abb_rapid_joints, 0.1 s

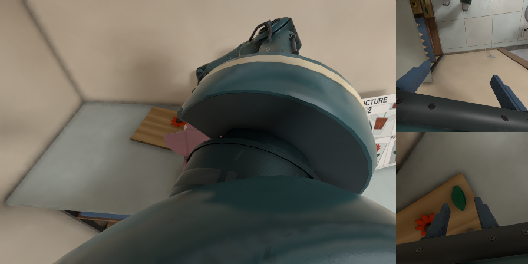R joints 81 90 -121 73 -76 52 79, 286 -644 72, 1 0 -100, -98 19 -1, 46. L joints 135 42 -105 106 -54 97 -118, 382 168 482, 0 0 -100, 0 100 0, 110. Torso joints 499. Base. Head -66 48. Camera 61 -72 625, 27 -61 -74, -91 -41 0
T_ROB_R: MoveAbsJ [80.7,89.6,-120.7,72.8,-75.7,51.5,79.2], vmax, fine, tool0;
T_ROB_R: g_MoveTo 45.8;
T_ROB_L: MoveAbsJ [134.7,41.8,-104.6,105.7,-54.4,97.0,-118.1], vmax, fine, tool0;
T_ROB_L: g_MoveTo 110.0;
Set_torso [498.6];
Set_base [0.0,0.0,0.0];
Set_head [-65.9,48.0];

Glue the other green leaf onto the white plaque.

T_ROB_R: MoveAbsJ [80.6,89.3,-120.7,72.4,-75.4,51.5,79.0], vmax, fine, tool0;
Set_base [-0.1,0.2,0.0];
Set_head [-65.8,47.9];
